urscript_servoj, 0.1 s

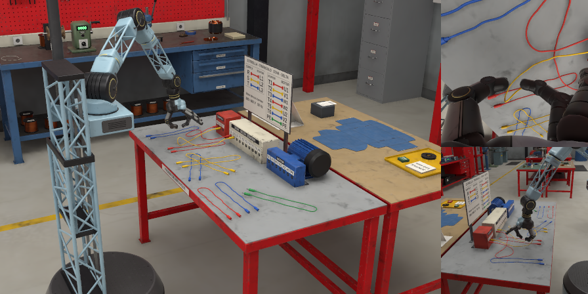R joints -50 58 -17 95 14 26 52, 643 408 89, 12 -8 -99, 91 -39 15, 20, tips 0 -23 158, 30 124 157, 0 21 160, -30 125 156. Torso joints 672. Camera -655 -2411 1222, 45 81 -38, 87 -49 0
servoj([-0.8753, 1.0184, -0.2940, 1.6580, 0.2450, 0.4560, 0.9059])
rq_move(221)
set_thumb([0.000, -0.023, 0.158])
set_index([0.030, 0.124, 0.157])
set_middle([0.000, 0.021, 0.160])
set_ring([-0.030, 0.125, 0.156])
set_torso([0.672])

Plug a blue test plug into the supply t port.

servoj([-0.9780, 1.0424, -0.3600, 1.6283, 0.3783, 0.5454, 1.2020])
set_ring([-0.030, 0.126, 0.156])
